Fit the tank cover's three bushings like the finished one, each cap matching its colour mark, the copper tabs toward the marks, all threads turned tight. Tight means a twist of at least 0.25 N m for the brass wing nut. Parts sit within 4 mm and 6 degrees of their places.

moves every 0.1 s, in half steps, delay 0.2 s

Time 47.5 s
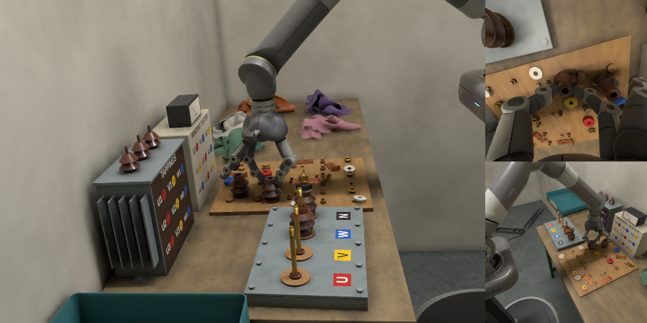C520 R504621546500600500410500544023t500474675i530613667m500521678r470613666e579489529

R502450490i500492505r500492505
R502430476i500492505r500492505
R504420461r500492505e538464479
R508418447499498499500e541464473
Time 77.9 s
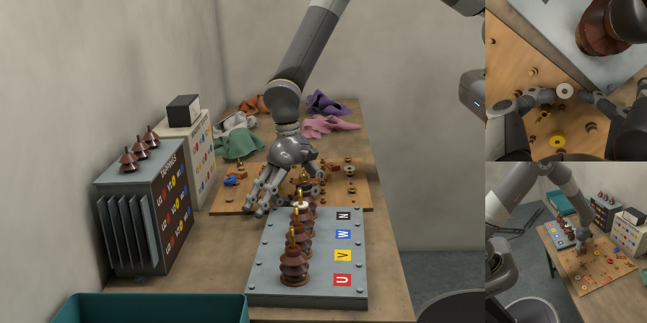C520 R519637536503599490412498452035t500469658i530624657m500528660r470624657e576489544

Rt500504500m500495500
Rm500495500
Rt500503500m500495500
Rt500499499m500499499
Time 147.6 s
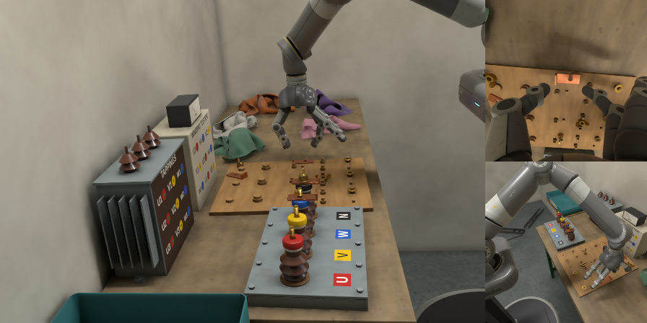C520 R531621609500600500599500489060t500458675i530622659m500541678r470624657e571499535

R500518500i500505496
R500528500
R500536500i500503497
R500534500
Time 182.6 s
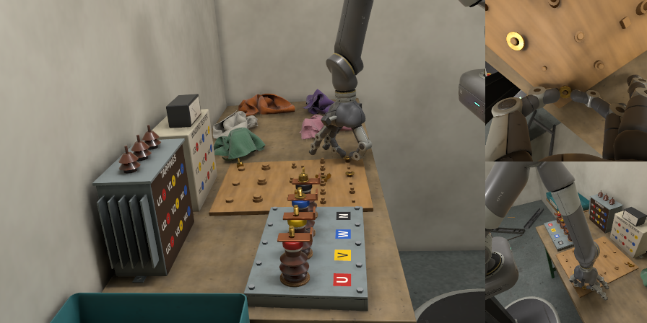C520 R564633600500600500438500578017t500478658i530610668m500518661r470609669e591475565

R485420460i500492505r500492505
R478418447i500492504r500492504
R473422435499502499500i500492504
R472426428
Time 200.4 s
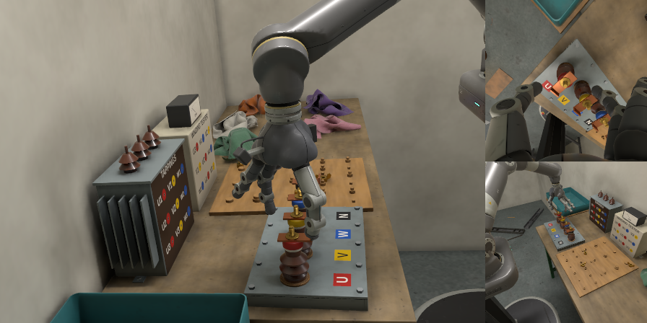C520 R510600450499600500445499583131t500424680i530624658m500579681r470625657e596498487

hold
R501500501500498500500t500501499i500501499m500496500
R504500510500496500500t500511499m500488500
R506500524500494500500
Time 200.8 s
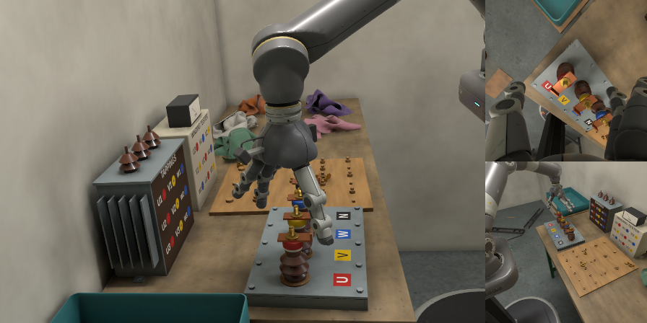C520 R510600450499600500445499583152t500408676i530624658m500590678r470625657e596498488

R511498544500490500500t500510499m500490499
R517498566500486500500t500508499m500490499
R522498586500480500500t500507500m500489500
R526500599500476500500t500507500m500488500
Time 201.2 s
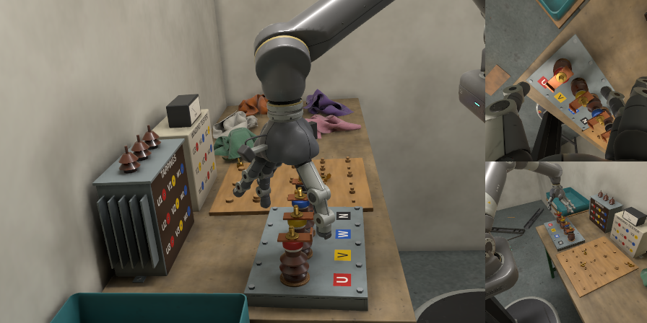C520 R512600457499600500439499579132t500421676i530623659m500576678r470625657e598491492

R527500603501476499500t500507500m500488500
R528498604501476499500t500507500m500488500
R528498604501476499500t500507500m500488500
R528500604501476499500t500508500m500488500
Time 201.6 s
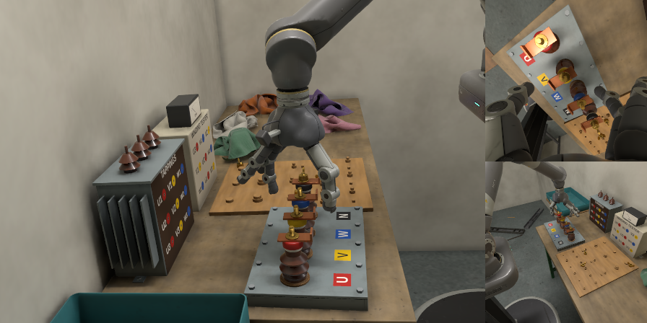C520 R518600479499600500426499567109t500429676i530623659m500562678r470625657e601479503

R527500603501476499500t500509500m500488500
R527500603501476499500t500510500m500488500
R527498603501476499500t500510500m500488500
R528498604501476499500t500510500m500495500
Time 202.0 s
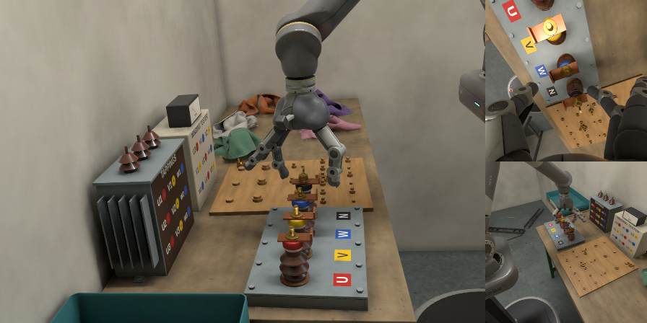C520 R524600502499600500414499552087t500437676i530623659m500548678r470625657e603471515

R527500606501476499500t500509500m500495500
R527504603501476499500t500509500m500496500
R527510603501476499500t500511500
R527516603501476499500t500512500
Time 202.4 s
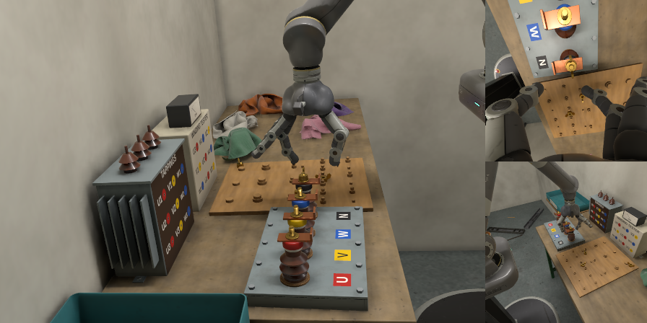C520 R530600525499600500406499534068t500448676i530623659m500539678r470625657e605465528

R527526600500478500500t500501500m500497500e490498539
R526534599500478500500t500503499i500500499m500493499r500497503
R524542594501478499500i500502498m500499500r500500501
R523548587501480499500t500505499i500502498m500497499r500499501
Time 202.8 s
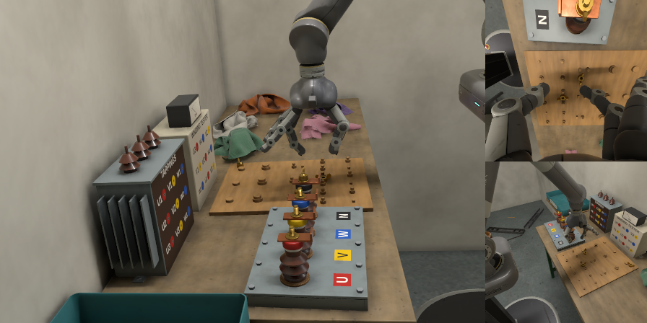C520 R536605548499600500401499516056t500456676i530623659m500535678r470624657e603464538

R518548573500482500500t500503500i500504496m500504500r500501499
R515544554500486500500t500501500m500499500
R510538532t500503501i500505496m500503501
R504528513500498500500t500502500
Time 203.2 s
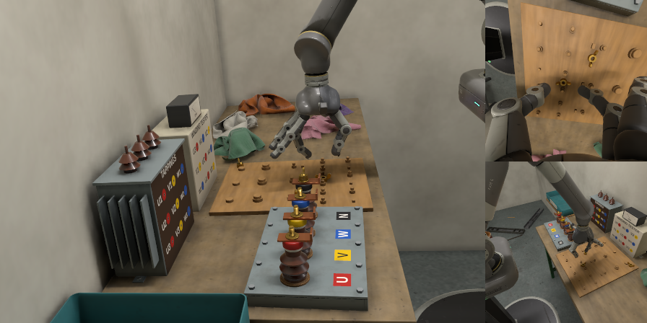C520 R540615566500600500400500501051t500459675i530620661m500534677r470624658e596468548

R501516504
R500508503t500501500
hold
hold
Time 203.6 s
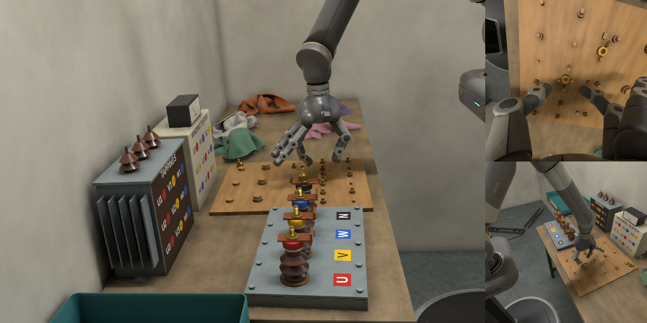C520 R541621569500600499400500499051t500461676i530623659m500535678r470624657e594470549

hold
R501508499
R501520499
R500530497
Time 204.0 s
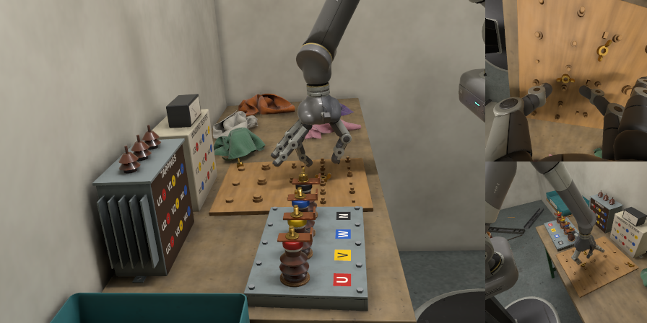C520 R541622569500600500400500499051t500461676i530623658m500535678r470624657e593471549

R499536499501500501500
R500534500
R500526500
R500518500
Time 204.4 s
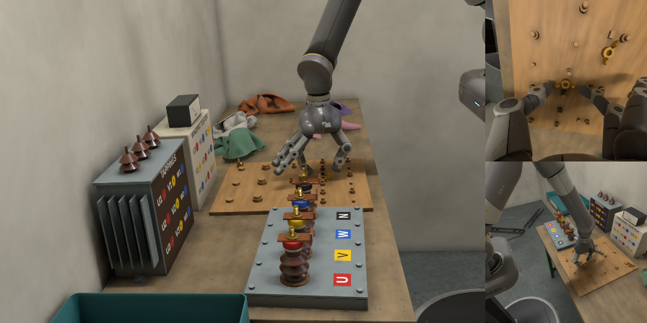C520 R541629569500600500400500499051t500461676i530623658m500535678r470624657e588475550

R500512500t500504500i500501499m500495500
Rt500505500
R501502501t500505500m500494500
Rt500505500i500502498m500494500
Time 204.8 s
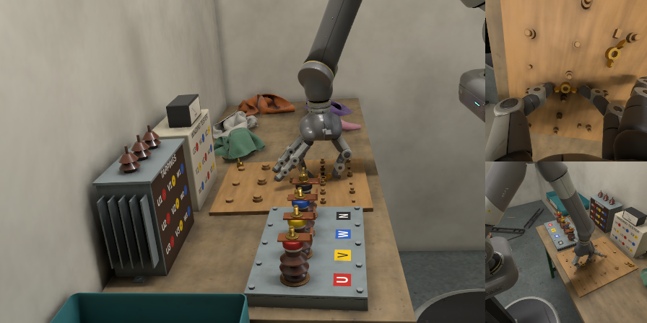C520 R541632569500600500400500499045t500464676i530623659m500532678r470624657e587477551

R500500500t500501500m500498499
Rt500504499i500501499m500492498r500498502
Rt500509497i500497502m500485495r500493506
Rt500512496i500493506m500482494
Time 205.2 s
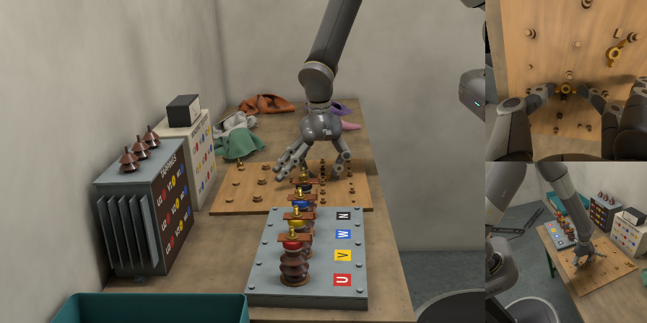C520 R541632569500600500400500499041t500466676i530622659m500530678r470624657e587477551

Rt500511497i500492506r500492506
Rt500512497i500494505m500482495r500492506
Ri500495504r500492506
R500498500i500494504r500492505
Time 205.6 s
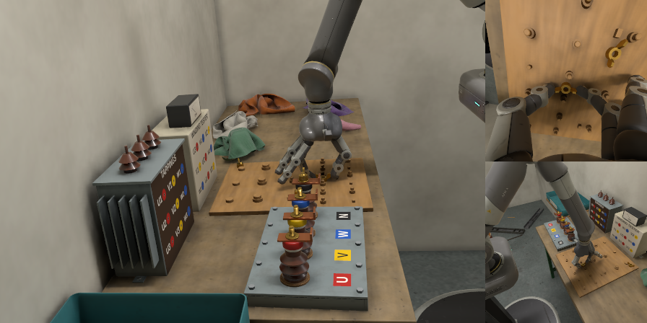C520 R541632569500600500400500499039t500467675i530612667m500529677r470615664e587477551

R500488500i500496503r500492505
R500474497r500492505
R498450489500502500500r500492505
R494428476499504499500r500492505
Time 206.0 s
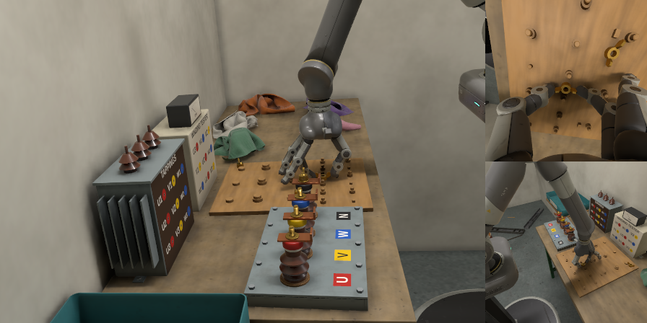C520 R541629569499600500400499499038t500467675i530606672m500529678r470606671e588475550

R488418457500508497500
R483416443501512499500
R480422431501512499500
R478426425499514499500
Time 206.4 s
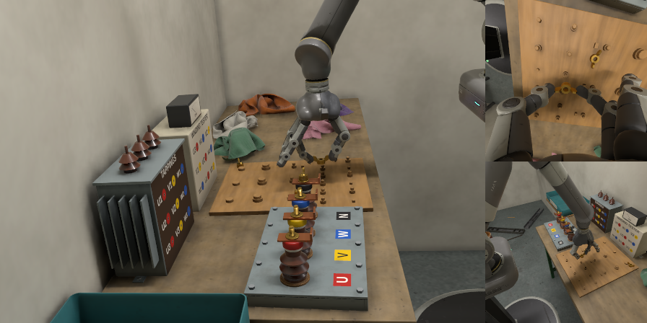C520 R539612560500600500400500505038t500467675i530607671m500529678r470598675e599466543

R476430424499516499500
R476436421500516497500
R474448413500516497500
R471460407499518499500
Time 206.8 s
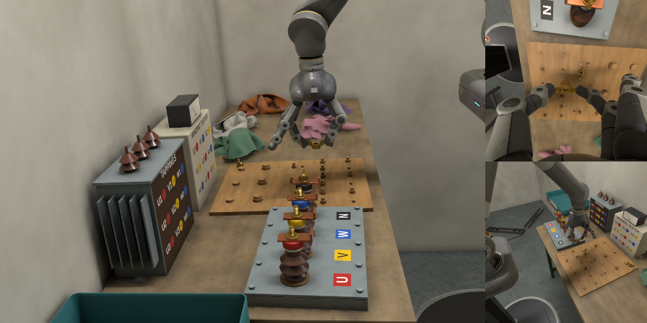C520 R534596543501600500401501517038t500467675i530607671m500529678r470598676e607462535

R470480403499518499500
R470494400500518500500e486522450
R470500400500520500500e485526446
R470500400500520500500
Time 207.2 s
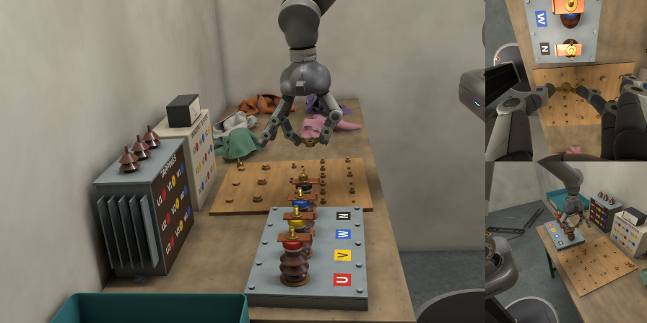C520 R528591521502600500405502531038t500467675i530607671m500529678r470598676e607465526

R471500404499518499500
R473504408499518499500
R476512424500516500500
R483518443499510501500
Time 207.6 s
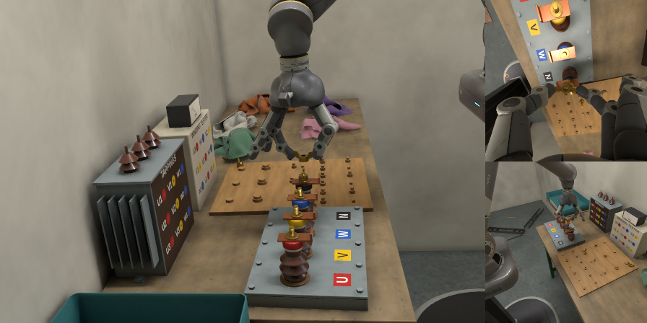C520 R521591499503600500411503545038t500467675i530607671m500529678r470598676e603471515

R490522466499506501500
R495522486
R497516494
R500510497
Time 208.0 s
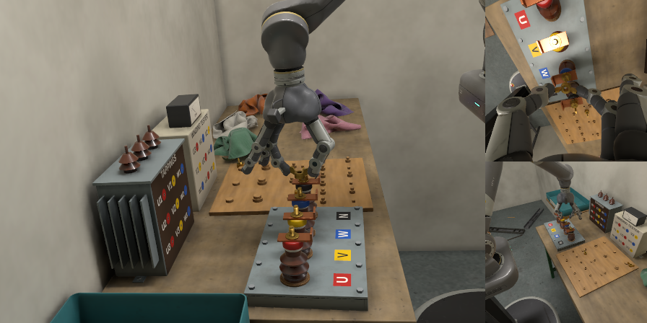C520 R519596490503600500413502550038t500467675i530607671m500529678r470598676e600476510

hold
R501500501
hold
hold
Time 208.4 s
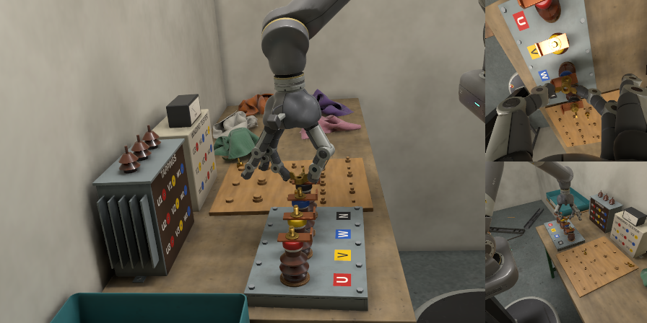C520 R519597490503600500413502550038t500467675i530607671m500529678r470598676e599477509

R499502501
R499506501500502500500
R500512500
R501516501
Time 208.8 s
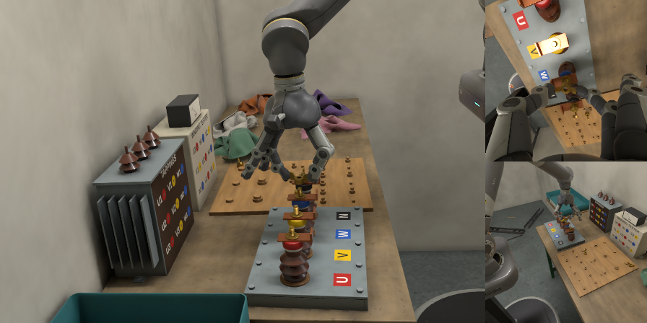C520 R518598490503600500414502550038t500467675i530607671m500529678r470598676e599477509

R501520501
R500522500
R500518500
R499510501
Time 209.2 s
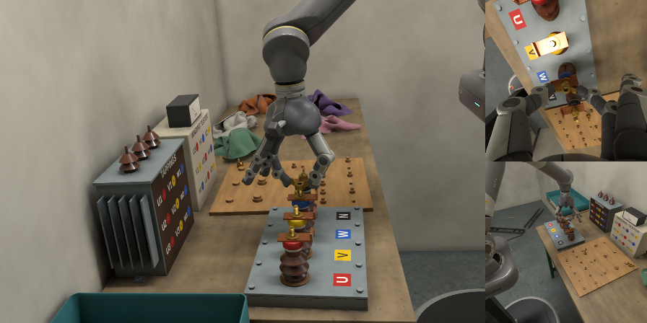C520 R519602490503600500414502551038t500467675i530607671m500529678r470598676e597479509

R500504500
hold
hold
hold
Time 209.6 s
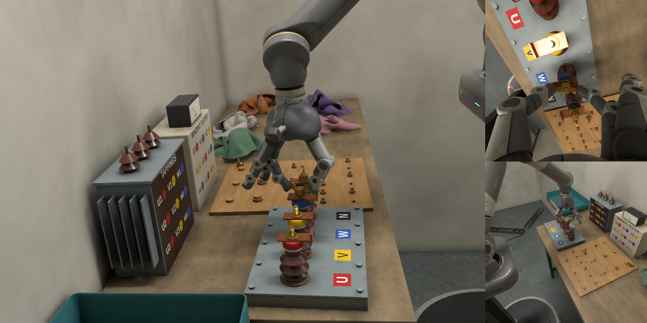C520 R518603490502600500414502551038t500467675i530607671m500529678r470598676e597479508

R500500500t500506499m500491498
Rt500499500m500499500
R500498500t500498500m500501500
Rt500498500m500502500
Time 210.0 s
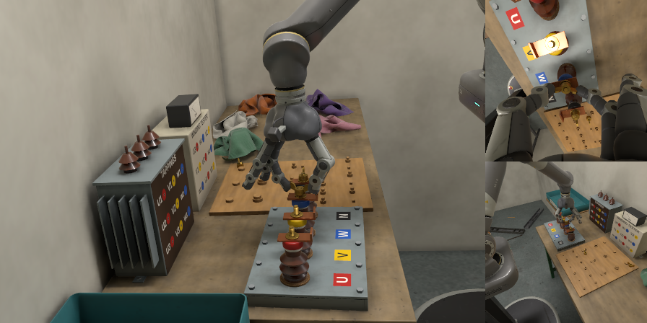C520 R518603490502600500414502551040t500466676i530607671m500529678r470598676e597479508

R503494500500500503500
R506488503500500506500
R509488519501502504500
R508494536t500501500
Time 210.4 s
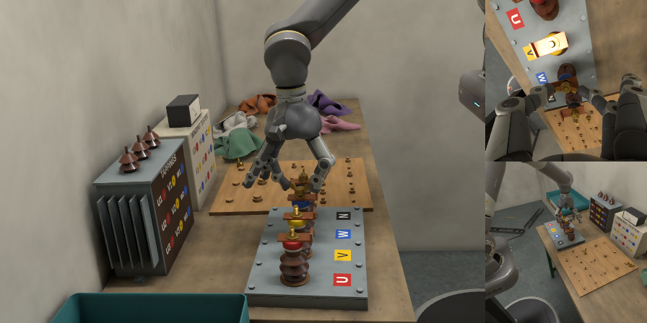C520 R519602491500600500414501550044t500465676i530607671m500532678r470598676e599478509

R496498531i500504497m500501500r500506497
R484502512t500500501i500511492r500515491
R480502481t500499500r500519487
R479502457i500508494m500501500r500517488
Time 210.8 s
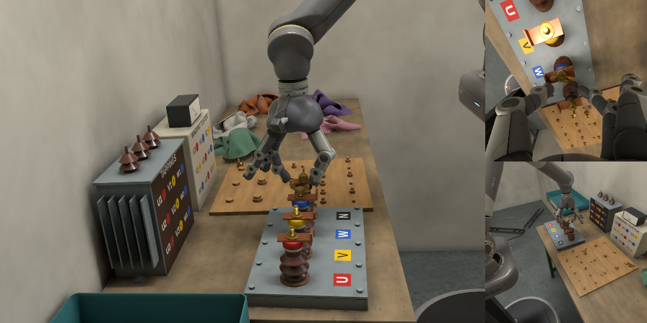C520 R518601496500600500414500551044t500465676i530609670m500532678r470603673e599476511

R468500459500502500500i500506495r500512490
R453500478i500506495r500507494
R447500508i500507494
R456500532t500502500
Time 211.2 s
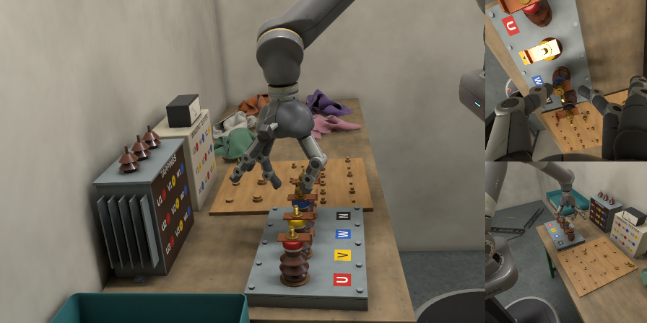C520 R511601489500600500415500552047t500463676i530619662m500533678r470620660e594483507

R480500549t500503500
R502500555t500504500i500501499
R526500546
R547500530t500504500
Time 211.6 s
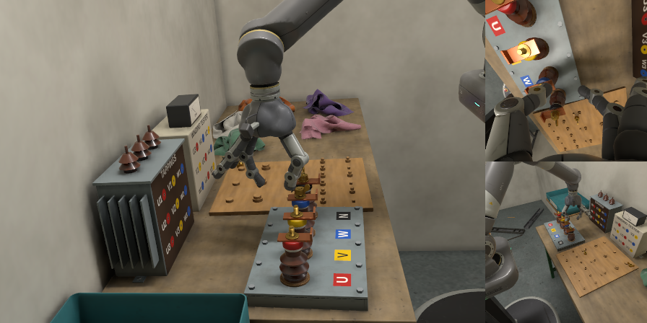C520 R506602497500600500415500552047t500463676i530622660m500533678r470622659e591484511

R554502502
R549502477t500499500
R529502454
R506502445t500495500
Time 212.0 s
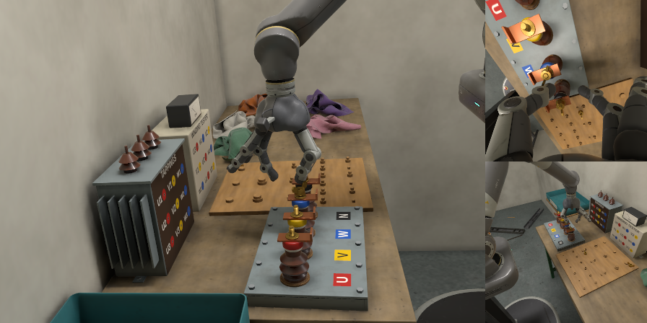C520 R516602499500600500415500552041t500469675i530621660m500533678r470622659e597477512

R479500451
R459500464t500494501
R449502489
R451502518
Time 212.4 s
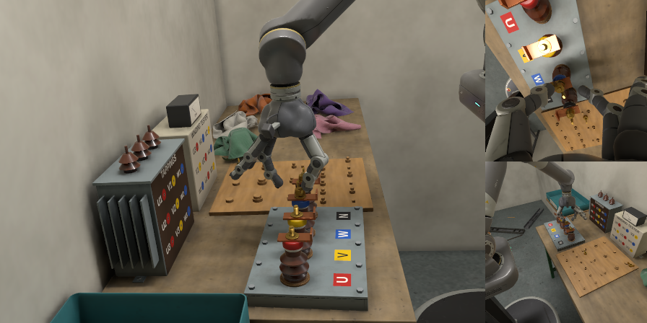C520 R513602489500600500415500552046t500464676i530621660m500533678r470622659e595481508

R466500542e480512511
R485500555t500503499
R514500550t500504499
R538500544t500504499r500501500
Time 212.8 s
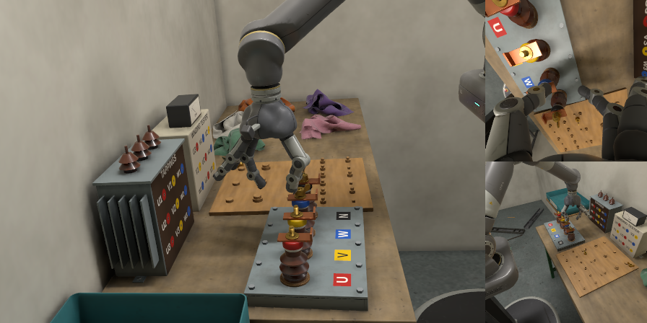C520 R505602495500600500415500552049t500461676i530621660m500533678r470622659e590485510

R550498519
R554500491t500501500
R541502465t500499501
R522502450
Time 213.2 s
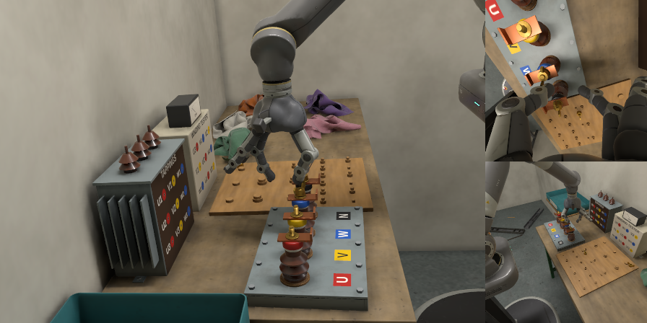C520 R514602500500600500415500552043t500467675i530621660m500533678r470623658e596478512

R492502447t500496501
R469502455t500496501
R453502478t500496501
R446500503
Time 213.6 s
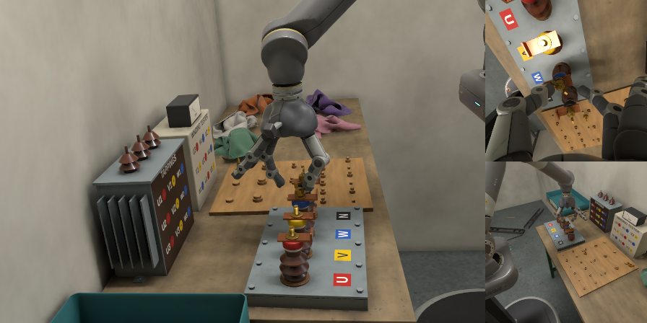C520 R514602490500600500415500552045t500465676i530621660m500533678r470623659e596481508

R456500529499498501500
R474500546499494501500t500502500
R498498548500484500500t500503499
R521498543501472501500t500504499
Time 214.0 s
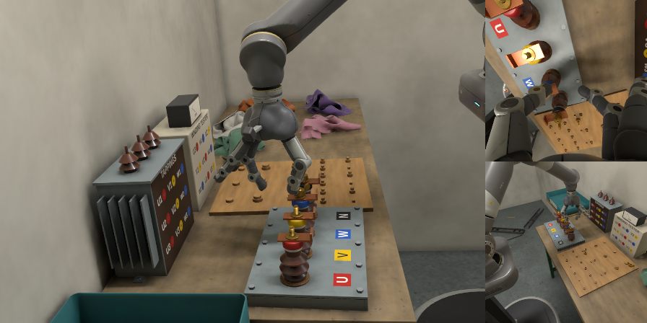C520 R505602494500600500413500550049t500461677i530621660m500533678r470623659e590485510

R542500521500466500500t500504499
R553500495500466500500
R545500466500466500500
R531500445501466499500
